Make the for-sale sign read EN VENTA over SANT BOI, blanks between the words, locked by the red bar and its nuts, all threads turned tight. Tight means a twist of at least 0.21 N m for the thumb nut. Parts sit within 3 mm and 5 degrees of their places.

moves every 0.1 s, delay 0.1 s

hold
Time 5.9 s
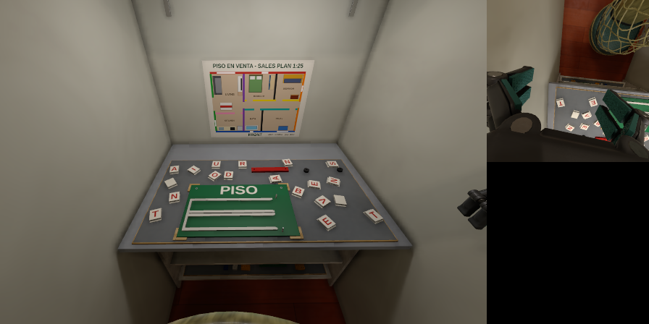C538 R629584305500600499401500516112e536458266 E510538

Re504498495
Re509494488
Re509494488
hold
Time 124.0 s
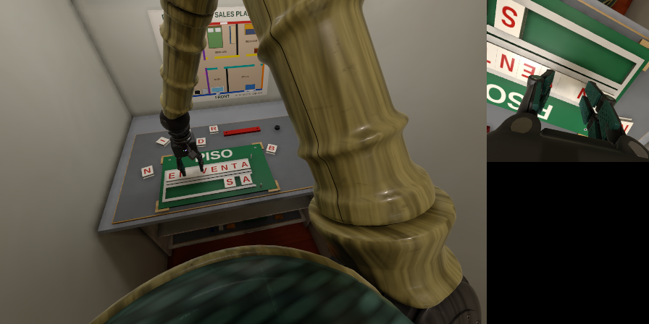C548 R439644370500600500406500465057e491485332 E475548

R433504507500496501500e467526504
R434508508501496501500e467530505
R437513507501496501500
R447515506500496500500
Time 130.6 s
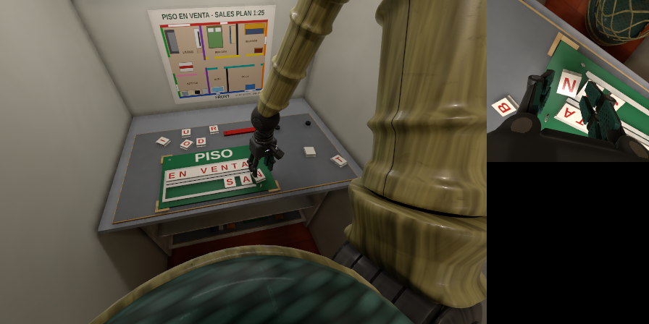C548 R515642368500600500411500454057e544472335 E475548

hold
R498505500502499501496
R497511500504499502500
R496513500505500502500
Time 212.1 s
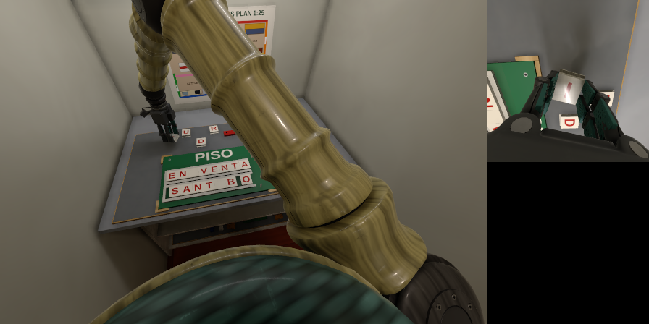C548 R420643414499600501502499600043e479504342 E475548

R561500470499468499500e548467505
R561500471499468499500e549471505
R561500471499468499500e551474505
R562500471499468499500e552477505
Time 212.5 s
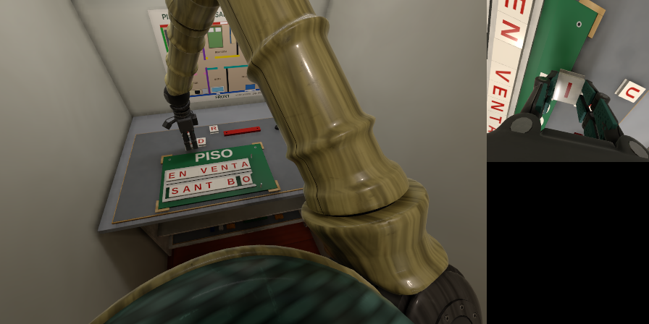C548 R446643402499600501456499590043e500491343 E475548

R562501471499468499500e552480504
R561501471499468499500e551482502
R561500471499468499500e552484500
R561500471499468499500e552486499
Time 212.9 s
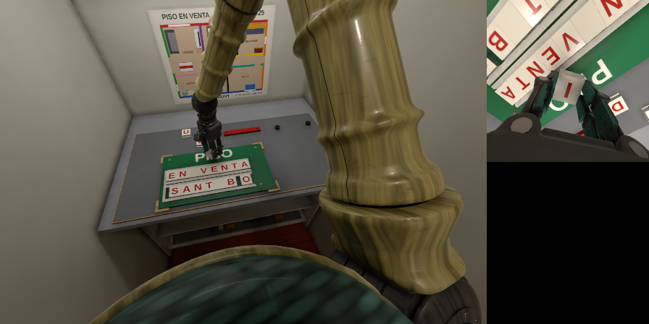C548 R472643389499600501419499559043e523482344 E475548

R561500471499468499500e552488497
R561501472500468499500e551489495
R560502472500469499500e549492494
R557503473499470499500e545494494
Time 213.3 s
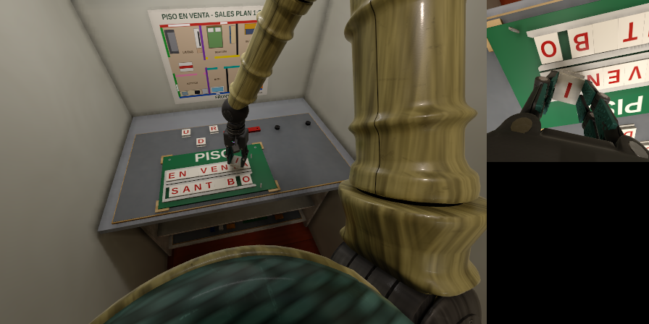C548 R498643377499600501401499515043e545477342 E475548

R548504477499475499500e536496495
R537505483500481498500e526498496
R523505490500488498500e514500498
R512503495500494499500e505501500
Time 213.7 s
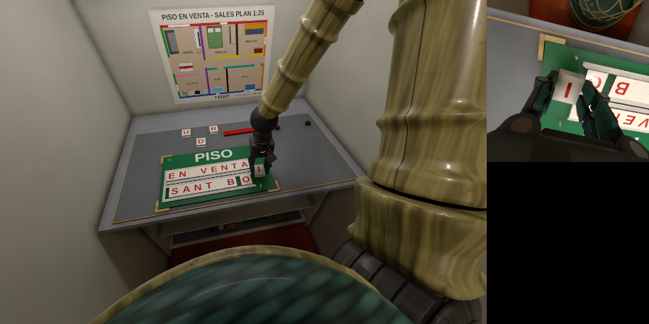C548 R516645368499600500402499481043e557477341 E475548

R504501499
hold
hold
hold
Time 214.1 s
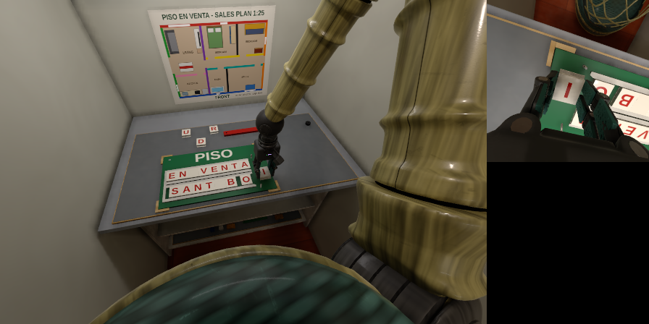C548 R518646368500600500402500478043e558477341 E475548

hold
hold
hold
R499500500
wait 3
R499506499
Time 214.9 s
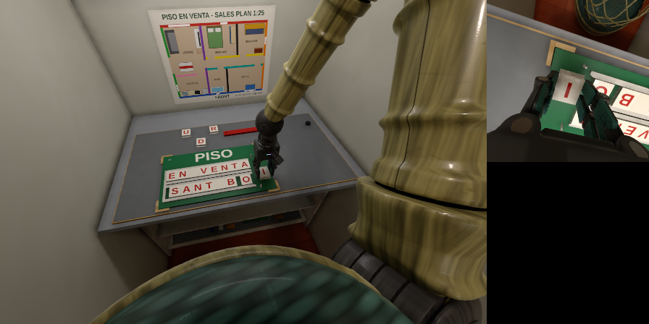C548 R518646368500600500402500478043e558477341 E475548

R498513499500500499500
R497516500
R497514500
R498511499
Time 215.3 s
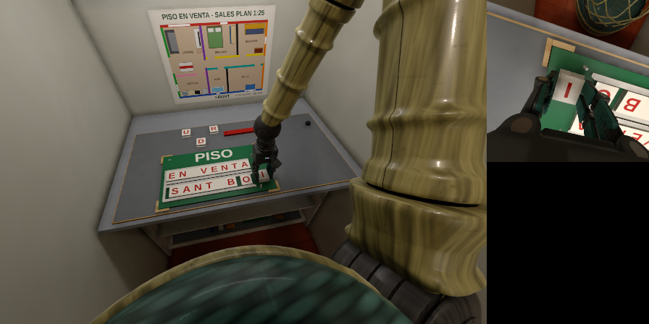C548 R518652367501600500402501478043e549480345 E475548

R498508499
R494504498
R492501498
hold
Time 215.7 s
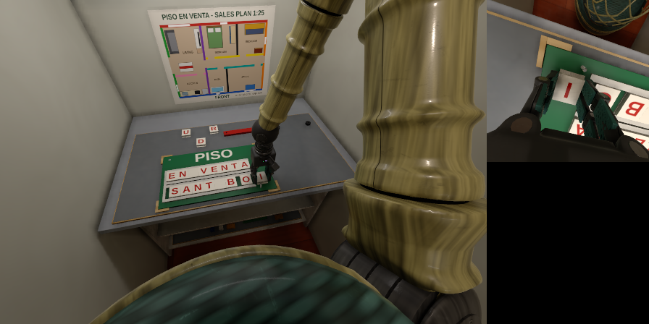C548 R515654367501600500402501478044e545481346 E475548

R498501499
hold
hold
R498501499
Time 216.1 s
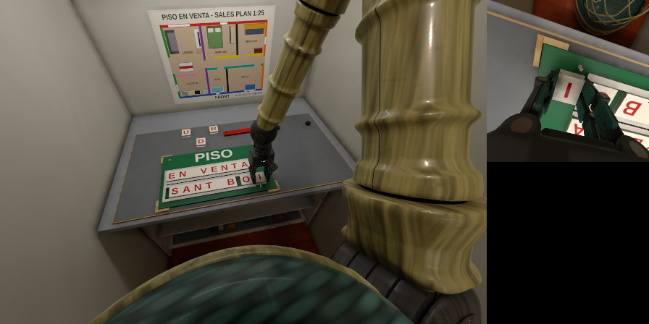C548 R515654367500600500402501478044e544481346 E475548

R496501499
R494500499
R494500499
R494500498
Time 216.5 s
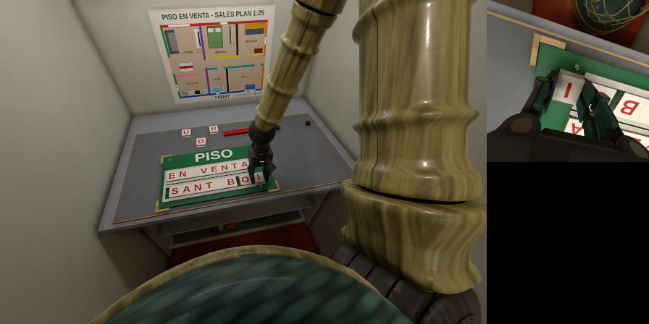C548 R513654366501600500402501478044e542481346 E475548

R494500498
R494500499
R494500499
R494500499
